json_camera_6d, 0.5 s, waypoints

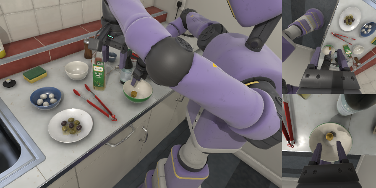R -24 -63 945, -33 59 74, 54 -52 66, 39. L -77 -94 556, -13 73 68, -87 -40 27, 44. Camera 706, 14 -72 -68
{"right": {"position": [-0.024, -0.063, 0.945], "rotation": [-0.772, -0.617, 0.152, 0.543, -0.518, 0.661], "gripper": 0.039}, "left": {"position": [-0.077, -0.094, 0.556], "rotation": [-0.468, 0.557, -0.686, -0.875, -0.402, 0.271], "gripper": 0.044}}

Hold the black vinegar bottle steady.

{"right": {"position": [-0.011, -0.084, 0.963], "rotation": [-0.720, -0.684, -0.119, 0.451, -0.591, 0.669], "gripper": 0.068}, "left": {"position": [-0.076, -0.095, 0.556], "rotation": [-0.917, 0.176, -0.358, -0.378, -0.664, 0.645], "gripper": 0.044}}
